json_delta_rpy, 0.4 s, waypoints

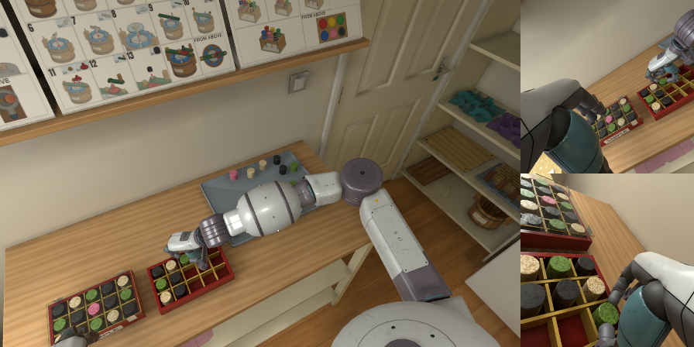R 731 215 37, 3 3 -100, 71 71 5, 17, tips 24 32 133, 26 84 136, 9 55 81. L 425 450 331, 0 -1 -100, -100 -1 0, 119, tips 21 14 152, 30 -130 154, 6 -130 154. Base. Camera 199 222 1024, 58 -32 -75, -47 -88 1

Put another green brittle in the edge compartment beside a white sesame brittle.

{"right": {"position": {"x": -0.1, "y": 0.0, "z": 13.1}, "rotation": {"roll": -0.6, "pitch": -0.2, "yaw": 0.4}, "grip": 0.26, "thumb": {"thumb_x": 0.0, "thumb_y": -9.2, "thumb_z": 0.2}, "index": {"index_x": -1.2, "index_y": 7.9, "index_z": -1.2}, "middle": {"middle_x": 0.0, "middle_y": 0.0, "middle_z": 7.1}}, "left": {"position": {"x": -0.2, "y": -0.2, "z": -0.4}, "rotation": {"roll": 0.8, "pitch": 0.2, "yaw": -0.4}}, "base": {"forward": 0.1, "left": 0.0, "turn_left": 0.0}}
